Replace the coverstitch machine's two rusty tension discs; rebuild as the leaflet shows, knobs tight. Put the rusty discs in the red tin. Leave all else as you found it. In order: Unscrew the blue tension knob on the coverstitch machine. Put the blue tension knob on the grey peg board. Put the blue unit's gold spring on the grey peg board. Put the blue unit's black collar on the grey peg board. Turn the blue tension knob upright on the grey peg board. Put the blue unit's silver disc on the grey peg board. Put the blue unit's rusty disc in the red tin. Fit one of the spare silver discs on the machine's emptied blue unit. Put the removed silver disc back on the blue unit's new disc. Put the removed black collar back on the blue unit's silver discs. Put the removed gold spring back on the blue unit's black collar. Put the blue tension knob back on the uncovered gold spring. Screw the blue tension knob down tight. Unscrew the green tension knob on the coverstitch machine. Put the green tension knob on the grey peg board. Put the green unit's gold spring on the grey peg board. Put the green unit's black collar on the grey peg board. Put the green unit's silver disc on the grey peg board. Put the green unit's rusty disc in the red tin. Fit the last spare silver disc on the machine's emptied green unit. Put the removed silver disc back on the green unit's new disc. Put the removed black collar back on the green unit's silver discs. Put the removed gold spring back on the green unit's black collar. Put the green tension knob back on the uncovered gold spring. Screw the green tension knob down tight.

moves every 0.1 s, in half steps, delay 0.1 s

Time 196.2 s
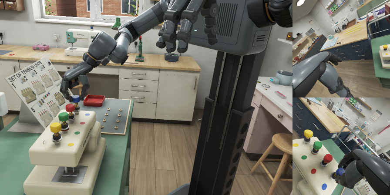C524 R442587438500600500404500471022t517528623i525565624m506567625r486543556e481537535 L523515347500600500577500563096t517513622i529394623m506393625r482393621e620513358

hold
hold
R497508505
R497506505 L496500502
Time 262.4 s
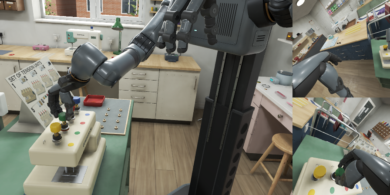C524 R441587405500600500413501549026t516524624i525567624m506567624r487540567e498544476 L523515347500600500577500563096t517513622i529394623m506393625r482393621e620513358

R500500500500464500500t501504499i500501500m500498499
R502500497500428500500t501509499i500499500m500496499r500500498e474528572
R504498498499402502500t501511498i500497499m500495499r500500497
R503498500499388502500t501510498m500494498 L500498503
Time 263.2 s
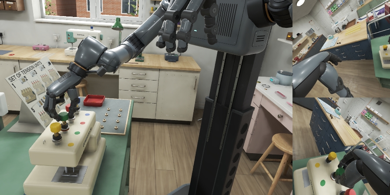C524 R442587405500600501432501427022t517527623i525566624m506567624r487541562e485547509 L523515347500600500578500563096t517513622i529394623m506393625r482393621e620514358

R502498501498388499500
R499496502498394499500i500495499r500500497
R499498502498398499500
R499498502498398499500
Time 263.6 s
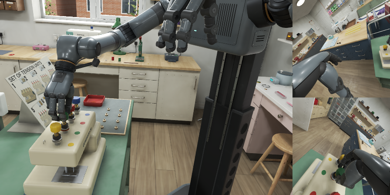C524 R442588406499600501505501400022t517528623i525566624m506567624r487541559e477535510 L523515347500600500577500563096t517513622i529394623m506393625r482393621e620514358

R500496500500400497500t500507498i500497499m500495498
R500498500500408497500t500501500i500499500m500499500r500500501
R502498501500430497500t500499500i500501500m500501500 L499500502
R502496501500464500500t500499500i500502500m500502500
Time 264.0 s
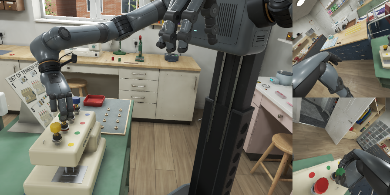C524 R442587406500600499564499423024t517526623i525566624m506567625r487541559e475527493 L523515347500600500577500563096t517513622i529394623m506393625r482393621e620513358

R502498501502506501500t500499500i500503500m500503500
R500498500502550501500t500498500i500503500m500503500 L500498503
R498498499500582500500t500498500m500503500
R500500500498596499500e516554582
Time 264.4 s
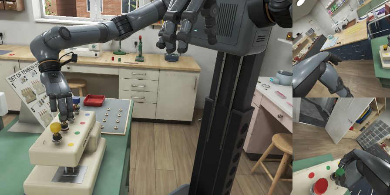C524 R442587406500600501540501409030t517523623i526569624m506571625r487541559e475531502 L523515347500600500577500563096t517513622i529394623m506393625r482393621e620513358

R501500498498602499500t500498500i500501500m500502500r500500503
R501498496498604499500i500502500r500500505e533556543 L502500497
R500498493497604500500r500500505
R500500493499610502500i500502501r500500504
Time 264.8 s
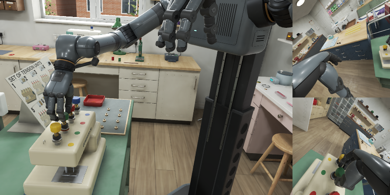C524 R442587406501600500467501406033t517522623i526571624m506572625r487540563e481542512 L523515347500600500578500563096t517513622i529394623m506393625r482393621e620514358

R501500496500616500500r500500503
R498500499500618500500
R497500500500620503500
R497500498500620503500
